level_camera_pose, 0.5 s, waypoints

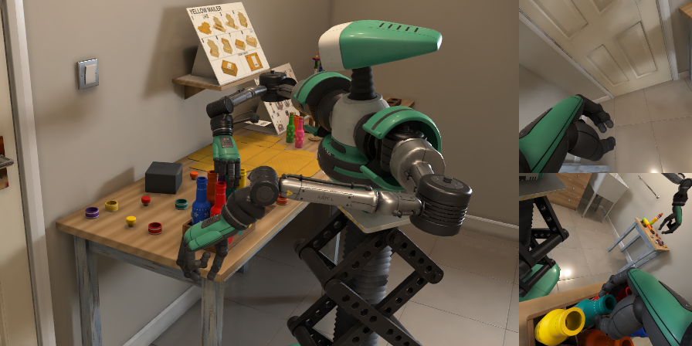R -52 640 1547, -1 100 0, 27 0 -96, 27, tips 14 25 124, 24 67 125, 6 66 126, -10 43 56, -22 42 51. L -77 580 948, -1 100 0, 100 1 -5, 13, tips 15 -33 124, 24 -61 125, 6 -61 125, -10 -40 66, -21 -40 59. Base. Camera 822, 2 36 93, 100 -5 0
R487660637499600500527500404027t500500500i500500500m500500500r500500500l500500500 L481645487499600500600501495013t500500500i500500500m500500500r500500500l500500500 B500500500

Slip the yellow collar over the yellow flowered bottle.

R486650637500600500527500404054t501486500i500515500m500517499r500498506l501498505 Lt500501500
